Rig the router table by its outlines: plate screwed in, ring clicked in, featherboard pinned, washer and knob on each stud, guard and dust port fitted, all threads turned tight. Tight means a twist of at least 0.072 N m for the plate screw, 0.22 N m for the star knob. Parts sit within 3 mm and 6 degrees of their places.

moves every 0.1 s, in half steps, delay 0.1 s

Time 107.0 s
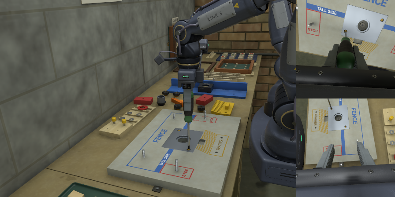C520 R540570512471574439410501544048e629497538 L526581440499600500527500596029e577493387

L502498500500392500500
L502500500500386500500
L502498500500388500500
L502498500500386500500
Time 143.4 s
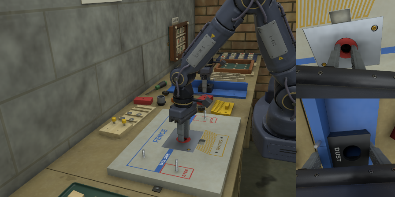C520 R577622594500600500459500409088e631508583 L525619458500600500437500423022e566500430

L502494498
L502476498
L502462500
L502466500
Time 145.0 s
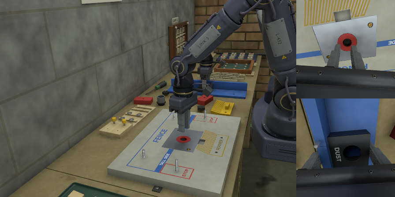C520 R577622594500600500458500409088e632508583 L526609459500600500434500424022e573497427

L573486583500546500500
L578492589500550500500
L582496594502552500500
L582498594502550500500
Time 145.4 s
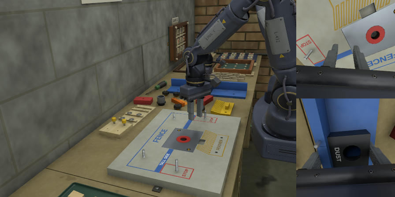C520 R577622594500600500458500409088e632508583 L540606475500600499414499449032e576495429

L580500591500550500500
L580502591500550498500
L578502591502550498500
L582504594502552498500
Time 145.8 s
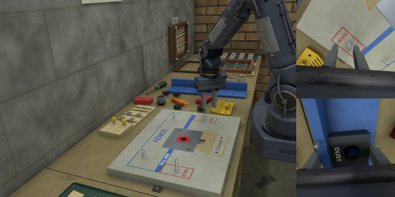C520 R577622594500600500458500409088e632508583 L558606496499600499401499485032e574495440

L580506591500550500500
L580508589500550500500
L575516583502546500500
L565524571502540498500
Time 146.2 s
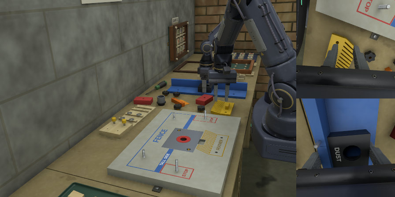C520 R577622594500600500458500409088e632508583 L576607516499600499403500524032e572498457

L539528543502526498500
L518528518502512500500
L504518502
hold
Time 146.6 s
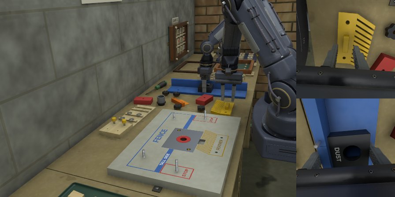C520 R577622594500600500458500409088e632508583 L585613527500600500410500543032e572502470

hold
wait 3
L500498498
hold
L500498498
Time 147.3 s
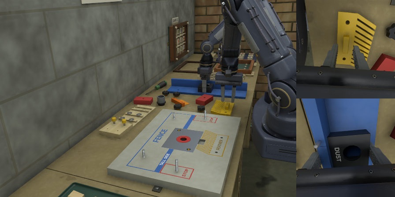C520 R577622594500600500458500409088e632508583 L585614527500600500410500543032e572502471

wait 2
L500508496
L500518496
L502524498
L502524498
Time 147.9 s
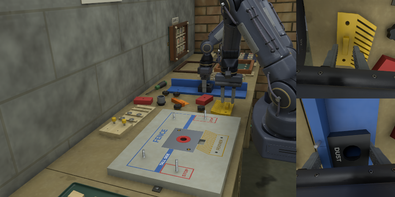C520 R577622594500600500458500409088e632508583 L585616527500600500410500543032e571503472

L500522496
L500518498
L502512498
hold
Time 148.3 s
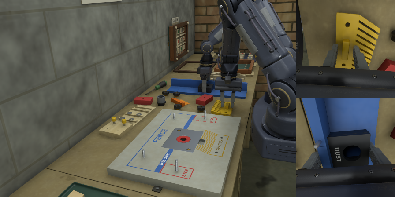C520 R577622594500600500458500409088e632508583 L585621527500600500410500543032e571505475

hold
L500498498500500500468
hold
hold
hold
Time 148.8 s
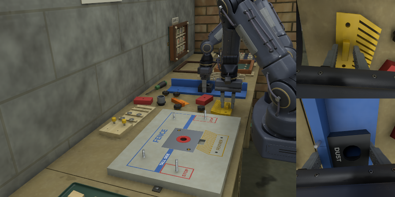C520 R577622594500600500458500409088e632508583 L585622527500600500410500543031e571505476

hold
hold
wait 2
L500482496
L500462496
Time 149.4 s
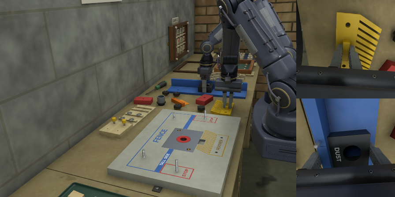C520 R577622594500600500458500409088e632508583 L585622527500600500410500543013e571505476

L496438486
L491422472
L479430440
L470450411
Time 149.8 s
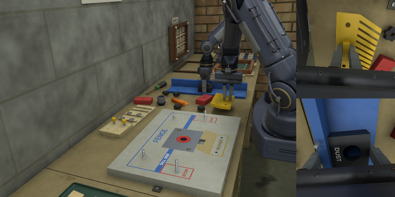C520 R577622594500600500458500409088e632508583 L584610524500600500410500543013e572500465

L462470395
L460482389
L460490389
L458494387
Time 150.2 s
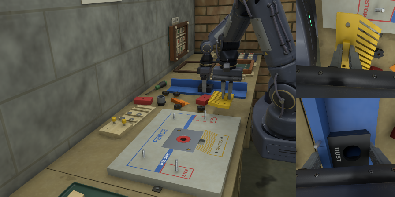C520 R577622594500600500459500409088e632508583 L576602503500600500410500543013e575495441

L458498387
L458502387
L460504385
L460506387
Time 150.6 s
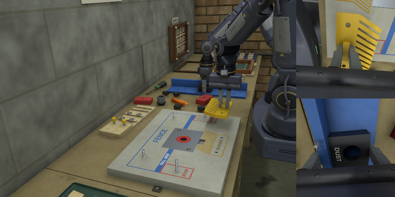C520 R577622594500600500459500409088e631508583 L566602479500600501410500543013e586493422

L458508389
L458512389
L466522405
L471532421
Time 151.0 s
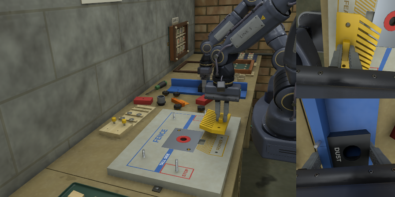C520 R577622594500600500459500409088e631508583 L557604455500600501410500543013e598493413

L481534452
L492532482
L498520496
hold
